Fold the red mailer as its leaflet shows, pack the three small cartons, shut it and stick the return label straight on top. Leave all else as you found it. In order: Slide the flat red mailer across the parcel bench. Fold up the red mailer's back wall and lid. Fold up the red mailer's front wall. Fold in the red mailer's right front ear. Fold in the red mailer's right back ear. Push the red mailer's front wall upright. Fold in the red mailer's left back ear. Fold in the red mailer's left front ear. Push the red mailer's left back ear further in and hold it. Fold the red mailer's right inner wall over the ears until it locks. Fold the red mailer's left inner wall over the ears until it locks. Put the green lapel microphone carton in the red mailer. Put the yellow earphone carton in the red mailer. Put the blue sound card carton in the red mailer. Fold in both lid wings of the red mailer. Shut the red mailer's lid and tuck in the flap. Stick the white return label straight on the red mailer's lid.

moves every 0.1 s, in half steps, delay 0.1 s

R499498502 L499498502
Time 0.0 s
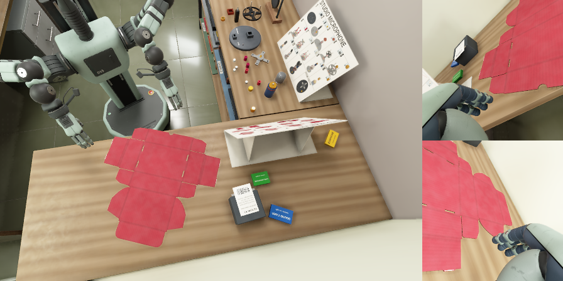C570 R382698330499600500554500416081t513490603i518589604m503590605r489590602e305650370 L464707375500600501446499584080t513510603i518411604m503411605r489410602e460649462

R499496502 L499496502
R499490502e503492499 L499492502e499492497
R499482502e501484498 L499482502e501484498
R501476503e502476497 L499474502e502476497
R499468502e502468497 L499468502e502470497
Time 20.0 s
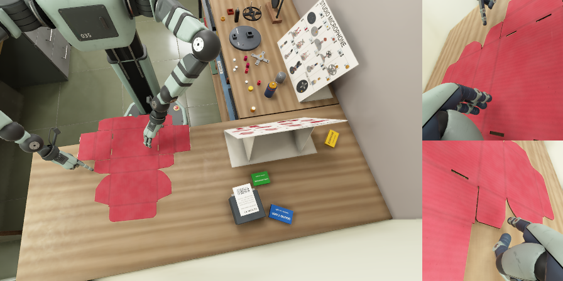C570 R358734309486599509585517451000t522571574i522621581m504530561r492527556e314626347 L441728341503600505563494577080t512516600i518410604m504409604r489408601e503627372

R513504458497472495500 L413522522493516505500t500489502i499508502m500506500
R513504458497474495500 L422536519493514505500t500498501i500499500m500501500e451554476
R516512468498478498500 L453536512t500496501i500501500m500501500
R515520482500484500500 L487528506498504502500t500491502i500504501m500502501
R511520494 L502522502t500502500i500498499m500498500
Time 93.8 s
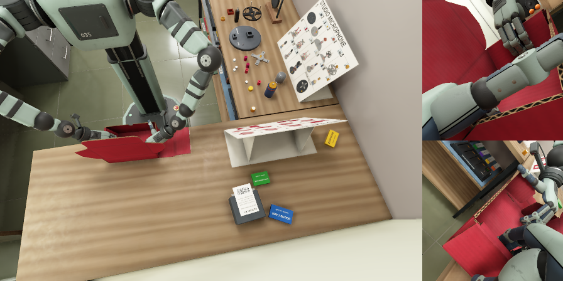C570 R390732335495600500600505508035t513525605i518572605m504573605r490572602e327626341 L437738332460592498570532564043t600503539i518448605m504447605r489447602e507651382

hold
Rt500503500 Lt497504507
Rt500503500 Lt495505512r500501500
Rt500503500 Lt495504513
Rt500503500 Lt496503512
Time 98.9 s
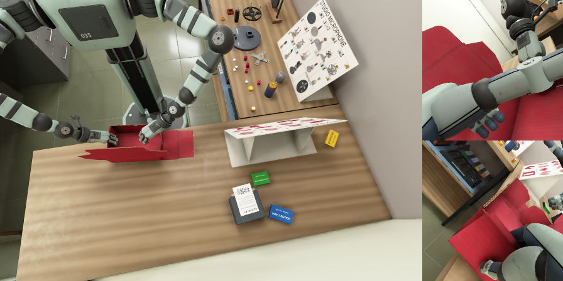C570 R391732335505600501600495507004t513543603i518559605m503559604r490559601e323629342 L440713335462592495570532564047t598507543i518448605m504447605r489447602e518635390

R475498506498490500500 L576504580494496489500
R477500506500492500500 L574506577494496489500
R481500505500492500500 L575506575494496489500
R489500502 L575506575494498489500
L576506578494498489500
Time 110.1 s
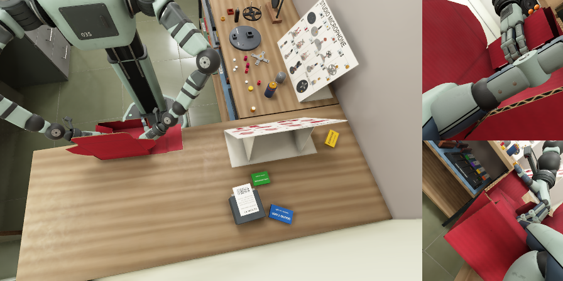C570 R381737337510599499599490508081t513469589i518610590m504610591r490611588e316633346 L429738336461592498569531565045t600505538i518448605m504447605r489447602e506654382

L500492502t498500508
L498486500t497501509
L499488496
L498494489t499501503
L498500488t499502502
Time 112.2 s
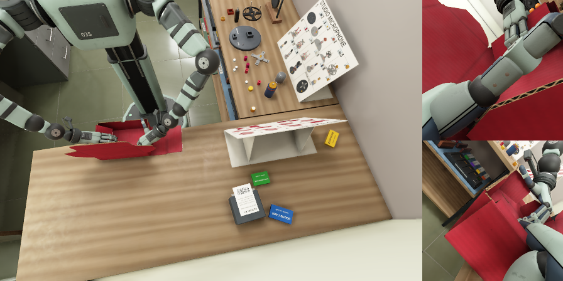C570 R380737337511599499599490508081t513469589i518610590m504610591r490611588e316633346 L429738333461592495569533564040t602500527i518448605m504447605r489448602e505654381

Lm499501500r500499500
Lm499502500r501499500
hold
Lm500503500
hold
Lr499500500
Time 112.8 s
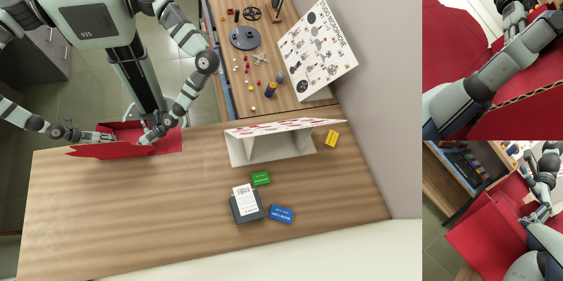C570 R380737337511599499599490508081t513469589i518610590m504610591r490611588e316633346 L429738333461592495570533564036t603497528i518448605m503448605r490447602e505654381

R489512504 Lm500502500
R489504504e489504506
R489494502
R491480503
R493464503
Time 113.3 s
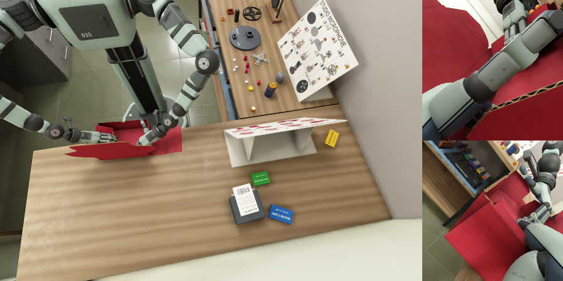C570 R380737337510600500599490508081t513469589i518610590m504610591r490611588e315633347 L429738333461592495569533564036t603497528i518448605m503449605r489447602e505654381

R498442502
R502430502502502500500
R505432505501512506500
R507442507502522512500
R509454510502528514500
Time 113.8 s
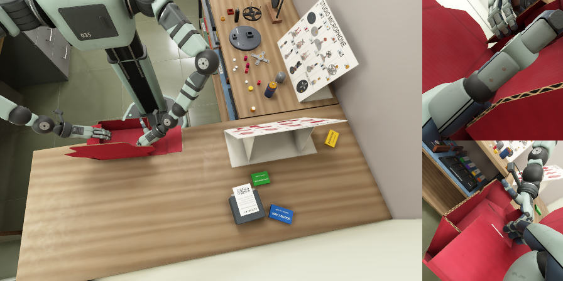C570 R379722338508600500600492504081t513469589i518610590m504611591r490611588e310621349 L429738333461592495570533564036t603497528i518448605m503449605r489447602e505654381

R510468512500530512500
R513480516501532508500e497490504
R515488517503532507500e502498498
R515492519503532507500e509500493
R517494519501532506500
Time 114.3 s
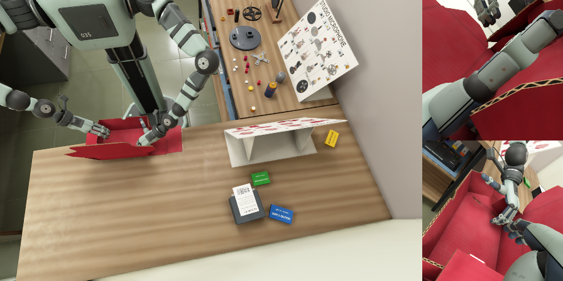C570 R381714341498600501597502475081t513469589i518610590m504611591r490611588e309615351 L429738333461592495570533564036t603497527i518448605m503449605r489447602e505654381

R517498519501532506500
R515498517501528504500
R508498512500518502500
hold
hold
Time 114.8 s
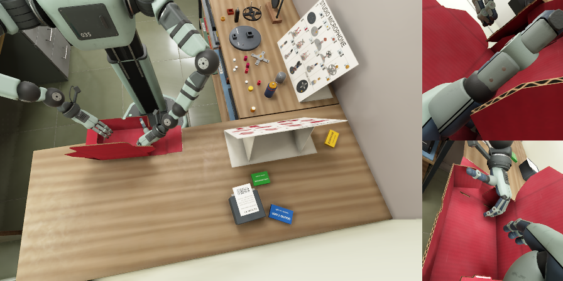C570 R385713346494600503587506451081t513469589i518610590m504611591r490611588e314614348 L429738333461592495570533564036t603497527i518448605m503449605r489447602e505654381

hold
R509502510502514500500
R517504519502528500500
R520506524500534500500
R518508523500534500500
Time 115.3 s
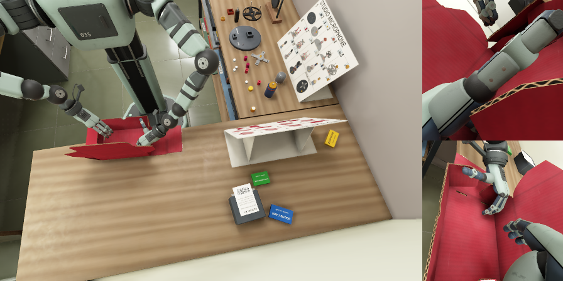C570 R386713348495600504581507442081t513469589i518610590m504611591r490611588e317615346 L429738333461592495570533564036t603497527i518448605m503449605r489447602e505654381

R519506521500534500500
R519506521500534500500
R517506521498532502500e613504477
R515506521498530500500e626504485
R515508519500530500500e646502498
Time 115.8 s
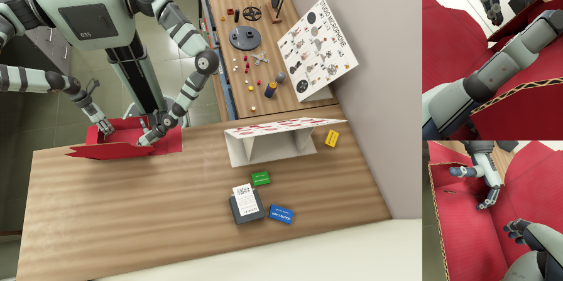C570 R391715354496600505559507420081t513469589i518610590m504611591r490611588e340616338 L429738333461592495570533564036t603497527i518448605m503449605r489447602e505654381

R515514519500530500500
R516526515498528500500
R512554512498524500500
R505578509500516500500 Lm500501500
R499592504500508500500
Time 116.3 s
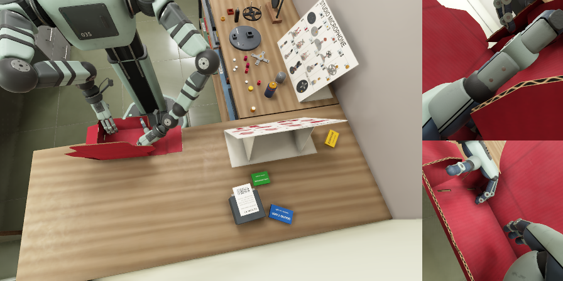C570 R396722358498600505538506408081t513469589i518610590m504611591r490611588e375624341 L429738333461592495570533564037t603497527i518448605m503448605r489447602e505654381

R496582499
R496544499
hold
hold
hold
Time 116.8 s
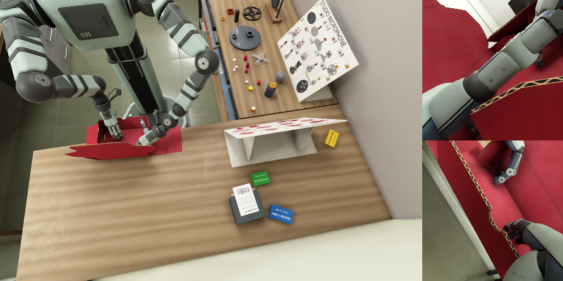C570 R396738359498600505535506406081t513469589i518610590m504611591r490611588e375636342 L429738333461592495569533564037t603498527i518448605m503449605r489447602e505654381

R500500500
R501500496
R500502486
R499500480502500500500
R499498482504500501500
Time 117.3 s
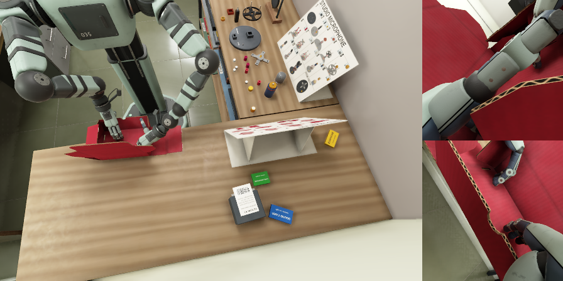C570 R396738357498600505535506406081t513469589i518610590m504611591r490611588e375635342 L429738333461592495569533564037t603498527i518448605m503448605r489447602e505654381

R500496488506500501500
R500496490506500503500
R500498490506500503500
R502498488506500501500
R502498488
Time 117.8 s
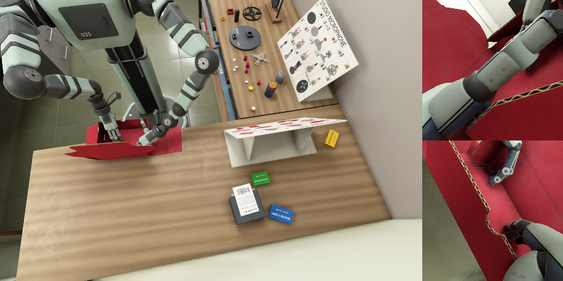C570 R396737354496599509534510407081t513469589i518610590m504611591r490611588e373629341 L429738333461592495569533564037t603498527i518448605m503448605r489447602e505654381

R500498488502500500500t499499499
R500498488502500500500
R502500486502500500500
R502502488
R499506494
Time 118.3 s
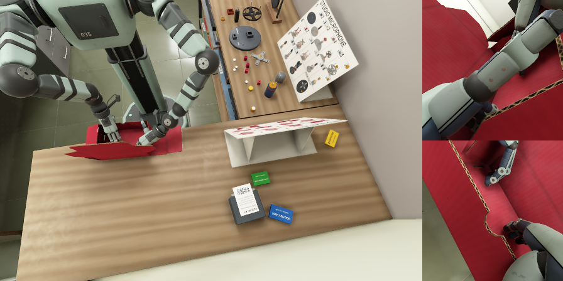C570 R397736350496599512535512407081t512469589i518610590m504611591r490611588e371626340 L429738333461592495569533564037t603498527i518448605m503448605r489447602e505654381

R498512498
R500518498
R498520498 Lm500501500
hold
hold
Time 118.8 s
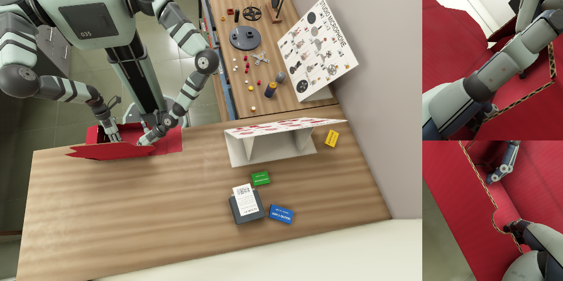C570 R397738350496599511535511407081t512468589i518610590m504611590r490611588e371628340 L429738333461592495569533564037t603498527i518448605m503448605r489447602e505654381

hold
R498510498t500501500 L499504504
Rm499500501 L499492504
L497472504m500501500
Rm499499503 L497454504
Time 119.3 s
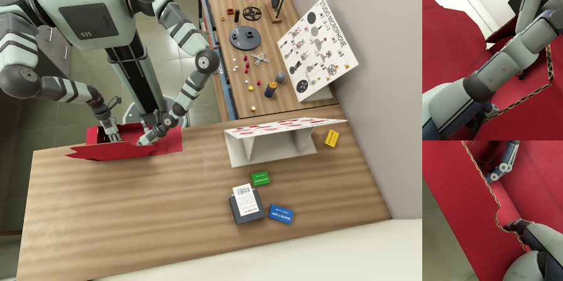C570 R397739349496599510535510407081t512469589i518610590m504612589r490611588e371628340 L429737333461592496570532564037t603498527i518448605m503449605r489447602e505653381

L499444504e523470510
Rt501500500m499498503 L497444504
Rm499497503 L498464502
Rt501499500
Rm499496504
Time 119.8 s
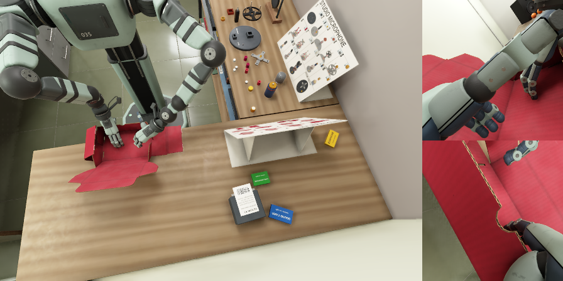C570 R397739349496600509535510407081t513469589i518610590m503613589r490611588e371628340 L429725334461592496569532564037t603498527i518448605m503449605r489447602e510646383

hold
Rm499496504
Rt499500500
Rm499495504
L498500502
Rt499500500
Rm499494504
hold
Rt499500500
Rm499494505 L500496498501504506500
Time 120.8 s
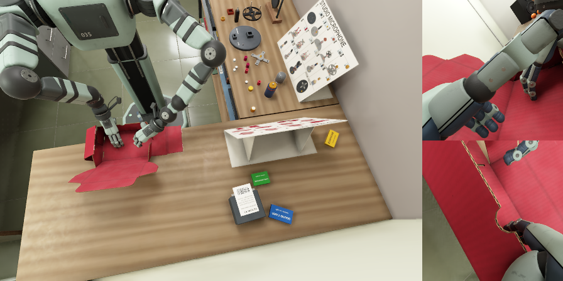C570 R397739349497600509535509407081t512468589i518610590m503612590r490611588e371628340 L429725334461592496569532564037t603498527i518448605m503449605r489447602e510646383

Rt499501500 L501488494504512515500
L504484490505518521500
Rm500493504 L504488487504522523500
Rt501500500 L504496487504522525500
L504498487506522525500
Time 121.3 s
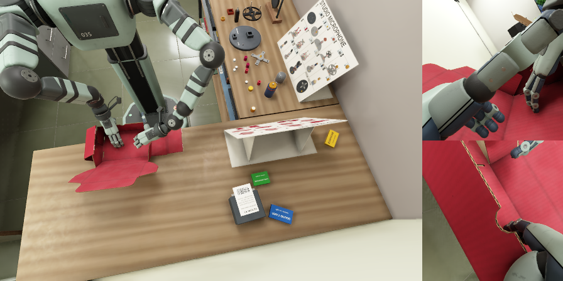C570 R397739349497600509535509407081t511469589i518610590m503612590r490611588e371628340 L430722332446584506572542555037t603498527i518448605m503449605r489447602e509647382

Rt502500501 L505504483506520523500
Rm499493505 L505514470503516519500
L504526474502512512500
L500532488
L498534498
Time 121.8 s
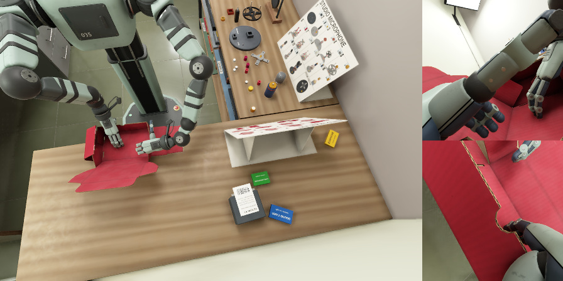C570 R397739349497600509535509407081t513469589i518610590m503611590r490611588e371628340 L431726326434573518571553546037t603498527i518448605m503449605r489447602e499657378

Rt500500499 L498530502
L498520500
L498510500500500500500
L498502502
hold
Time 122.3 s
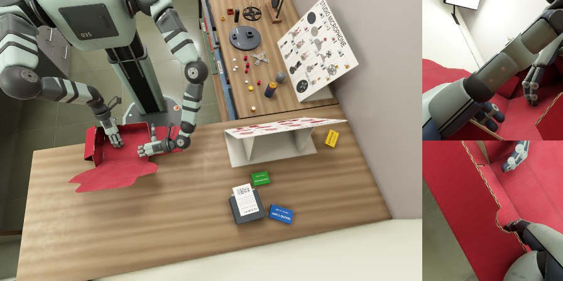C570 R397739349497600509535509407081t513469588i518610590m503611591r490611588e371628340 L431731326434573518571553546037t603498527i518448605m503449605r489447602e494662378

hold
L498504502
Rm500492505 L497508504
L494508511498496498500
L491508519497492495500
Rt500500501 L488508520495490495500
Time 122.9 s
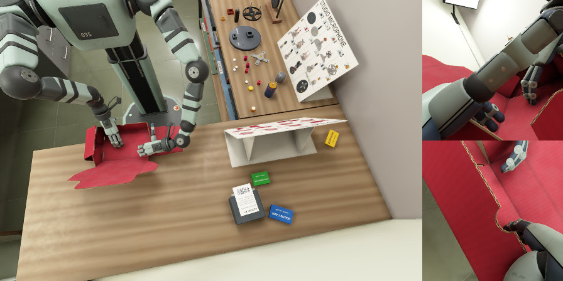C570 R397739349497600509535509407081t513469588i518610590m504611591r490611588e371628340 L431732327435574515571553547037t603498527i518448605m503449605r489447602e495662378

L488510520495490495500
Rt499500501 L489512518495490493500
L491512517498488489500
L494512513498488488500
Rt499500500 L494512511500488486500
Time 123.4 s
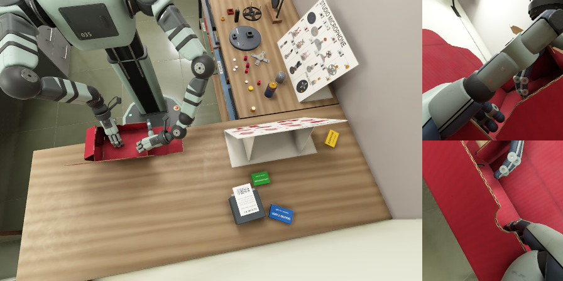C570 R397739349497600509535509407081t512469589i518610590m504611591r490611588e371628340 L429734331440580505570549551037t603498527i518448605m503449605r489447602e501659381

Rt499500500m499491505 L495512507501486484500
L497512508501486484500
L497512508503488484500e509496506
Rt499500499 L497514508503488484500
L497514508503486484500
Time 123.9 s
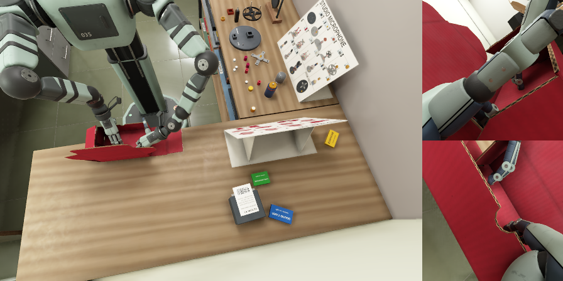C570 R397739349497600509535509407081t511469589i518610590m503611591r490611588e371628340 L428736333452588498570539559037t603498527i518448605m503449605r489447602e504656382

Rt500500499 L499514508503488484500
Rt502500499 L499514506504494490500r501501500
L500514502503498496500
Rt502500500
Rt502500500
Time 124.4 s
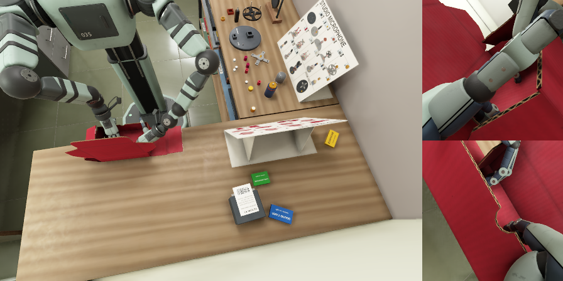C570 R397739349497600509535509407081t513469588i518610590m503611591r490611588e371628340 L428738334460592495569534564037t603498527i518448605m503449605r490448602e505655382

Rt502500500 Lr500500501
Lr499500501
Lt498505506r498499501
Rt501500501 Lr498499500
Rt500500501 Lt498504507
Lt497504509r499499499
Rt498500501 Lt496505513
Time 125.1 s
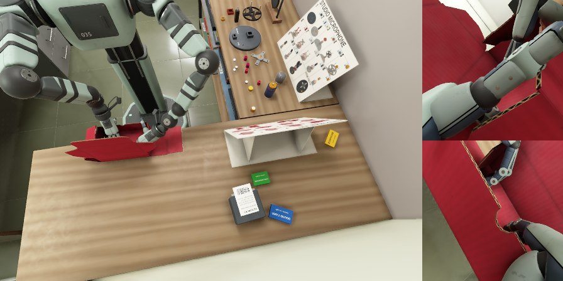C570 R397739349497600509535509407081t515469589i518610590m503611590r490611588e371628340 L428738334460592495569534564041t601502532i518448605m503449605r488447602e505655382

Lt496505513r499499500
Rt498500500 Lr499499500
Rm499490506 Lt496506512
Lt495508511
Rt498501500
